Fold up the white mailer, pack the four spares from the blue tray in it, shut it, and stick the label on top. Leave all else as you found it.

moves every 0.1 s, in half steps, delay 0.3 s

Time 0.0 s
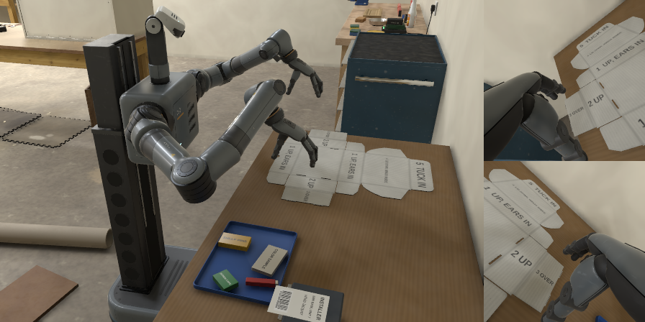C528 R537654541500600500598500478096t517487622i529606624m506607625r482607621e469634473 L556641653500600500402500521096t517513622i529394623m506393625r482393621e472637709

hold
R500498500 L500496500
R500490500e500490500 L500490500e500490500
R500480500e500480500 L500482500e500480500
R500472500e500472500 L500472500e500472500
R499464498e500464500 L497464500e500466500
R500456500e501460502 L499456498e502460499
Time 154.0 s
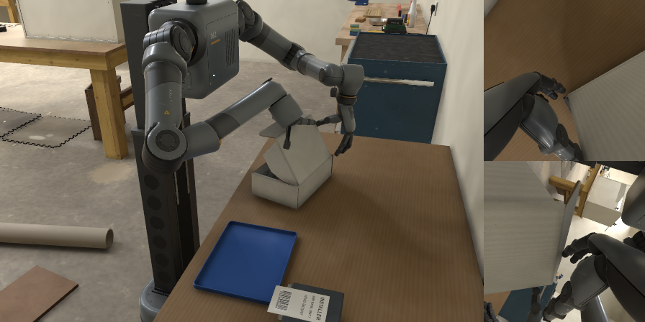C528 R541631561568535564429513569089t517494624i528599625m506599624r483599621e455609463 L568656573436573523432432528096t516512621i529394623m506393625r482393621e546608651

R502532519494498495500 L496504501499500506500t503498500
R506536505494498495500i500499500 L497502500500498503500t502498500
R509538498492498493500
R515534496491498492500 L499500498500500500500t501498500
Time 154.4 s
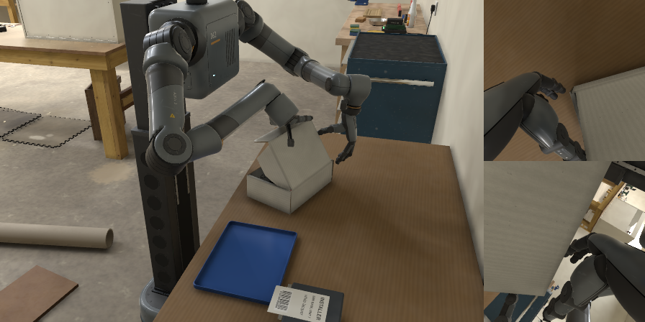C528 R540636569568529567427528563089t517494624i528600625m506599624r483599621e458612466 L568659571430568523436426521096t518511622i529394623m506393625r482393621e547609647

R522532496494496492500
R529530495496496495500
R534526494498496497500 Lt503502500
R535520493t501500499 L500500497
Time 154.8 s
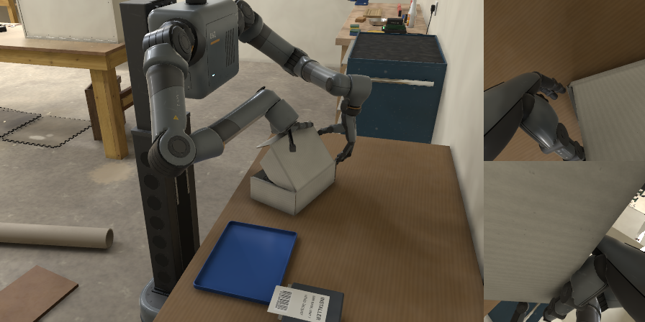C528 R541642569569530566428535560088t516494624i528599625m506599624r483599621e459613467 L568659571429567523436426520096t517507622i529394623m506393625r482393621e547609647

R530524492503500500500i500499501 L496500498498500494500
R516534495505502504500i500498501 L488506501494500482500
R505536496507502502500i500496501 L485508504492500476500
R500522497506500501500 L490502500495500484500t503503499
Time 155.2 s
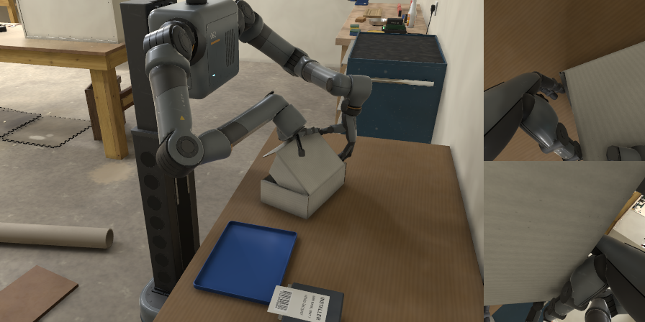C528 R547647568569530566428539557089t516495624i529600624m506599624r483599621e463614468 L568659571429567523436426521096t517505623i529394623m506393625r482393621e547609647

Ri499495501
R502502499t500500501
Lt502502500
Ri500498501
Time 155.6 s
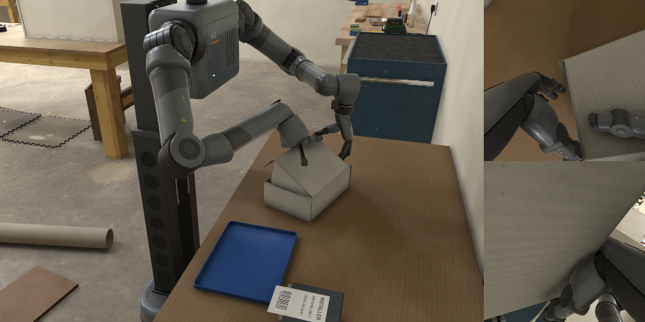C528 R549653567569530566428536559089t517494623i528600625m506599624r483599621e464616470 L566661571439576520427436524096t518507622i529394623m506393625r482393621e544609652

L497500500
hold
Ri500499500
hold
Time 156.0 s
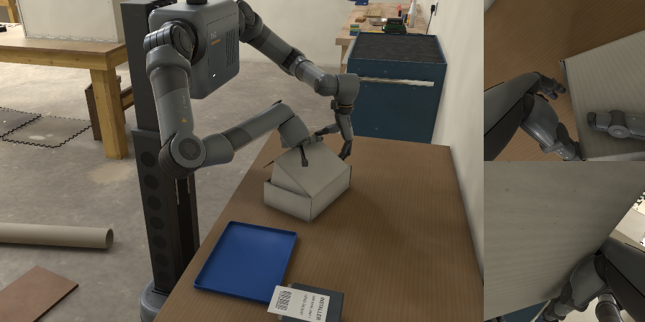C528 R549653567569530566427536559088t517494624i528598625m506599624r483599621e464616470 L567661571439577520427436524096t518508622i529394623m506393625r482393621e544609652

Rt500501500i500500499 Lt501501500
hold
Ri500501500
Ri500501500
Ri500501500
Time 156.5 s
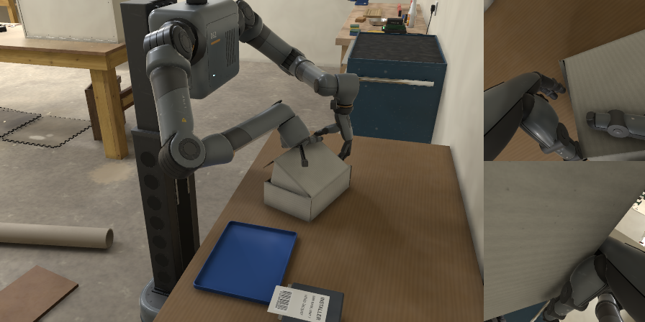C528 R549653567569530566427536559087t517494624i528597625m506599624r483599621e464616470 L566661571439577520427436524096t518508622i529394623m506393625r482393621e544609652

hold
Rt500499500
Ri500501500 Lt501500500
hold
hold
Rt499500500
hold
Rt500501500 Lt500501500
hold
hold
Lt501500500
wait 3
Ri500499499
hold
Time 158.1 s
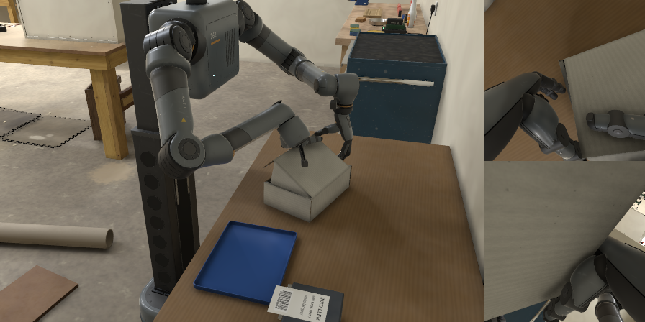C528 R549653567569530566428536559088t517495624i528599625m506599624r483599621e463616470 L566661571439577520427436524096t517508622i529394623m506393625r482393621e544609652

Rt500500499
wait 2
Rt500499500i500500501
hold
Rt501499501i500500501
hold
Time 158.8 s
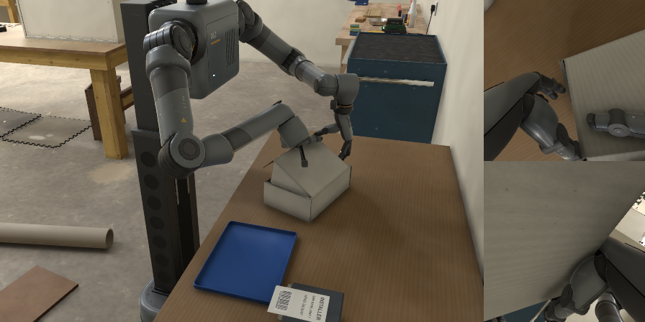C528 R549653567569530566428536559087t517495623i528598624m506599624r483599621e463616470 L566661571439577520427436524096t517508622i529394623m506393625r482393621e544609652

hold
Rt500501500
hold
Rt500501500
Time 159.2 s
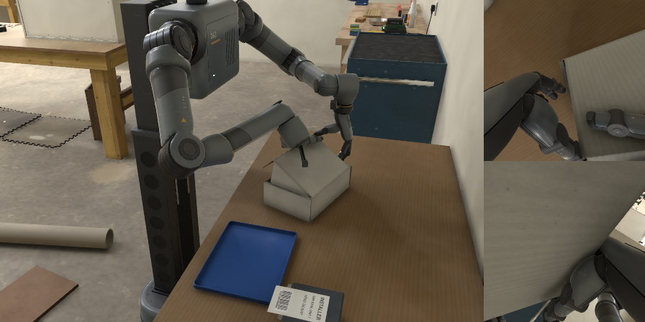C528 R549653567568530567427536559089t517494624i528599625m506599624r483599621e464616470 L566661571439577520427436524096t518508622i529394623m506393625r482393621e544609652

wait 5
Ri500499499
hold
hold
Rt499501500
hold
Ri500500501
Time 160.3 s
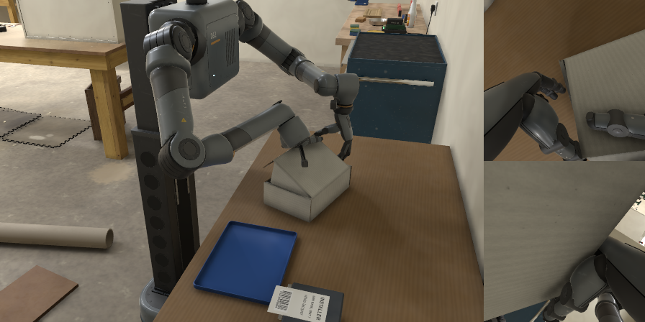C528 R549653567569530566428536559088t516495624i528599624m506599624r483599621e463616470 L566661571439577520427436524096t518508622i529394623m506393625r482393621e544609652

hold
hold
hold
Rt501500500
hold
Rt501499500
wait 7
Rt500501500
hold
hold
Rt499500500
hold
Ri500501500
hold
hold
hold
Ri500499499
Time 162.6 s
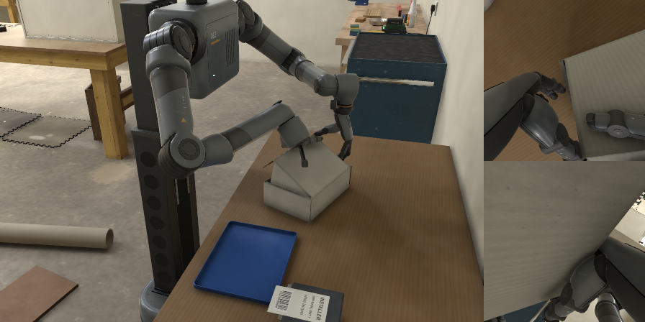C528 R549653567569530566428536559089t516495624i528600625m506599624r483599621e463616470 L566661571439577520427436524096t518508622i529394623m506393625r482393621e544609652

hold
Rt501500500
hold
Ri500500501
hold
Rt500499500i500499501
hold
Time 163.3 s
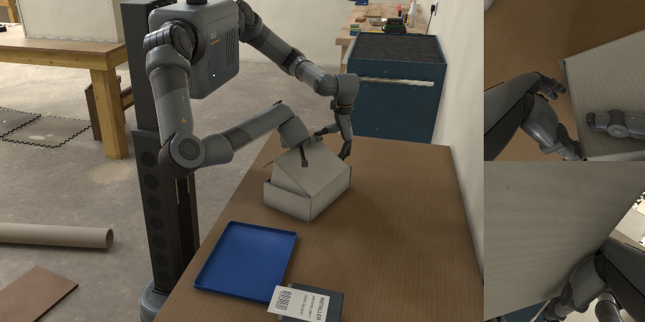C528 R549653567569530566428536559088t517494624i528599624m506599624r483599621e463616470 L566661571439577520427436524096t518508622i529394623m506393625r482393621e544609652

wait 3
Rt500501500
Rt500501501
hold
Ri500499500
hold
Rt500501500
hold
hold
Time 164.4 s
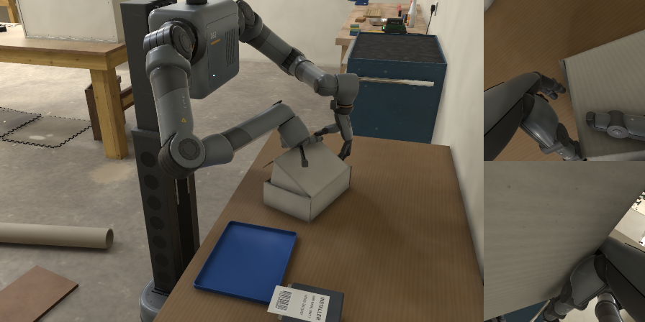C528 R549653567568530567427536559088t517494624i528599625m506599624r483599621e464616470 L566661571439577520427436524096t518508622i529394623m506393625r482393621e544609652

hold
R494490505 L517484509
R486480511 L535470516
R481470515 L540460507t499503500
R479462516 L537456492t499504500
R481452515503500500500i500501500 L534454482t499504499
R484444515506498501500 L533456480
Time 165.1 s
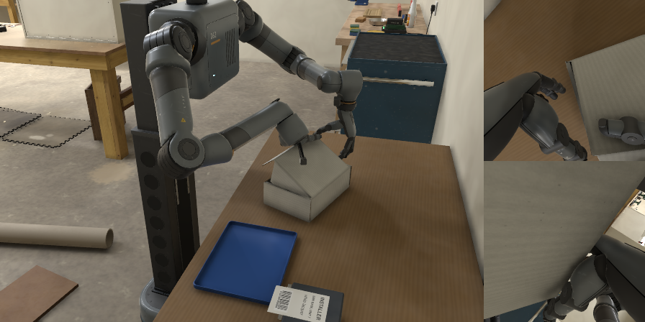C528 R547651568569530567427536559088t517495624i528598625m506599624r483599621e463616470 L570658573439577520427436523096t518508622i529394623m506393625r482393621e545608653

R497434515508496501500 L533454480
R508428517511496501500 L534454482e530466480
R516426518511496501500 L534456482e532454483
R518432517510496503500 L532458483e525464481
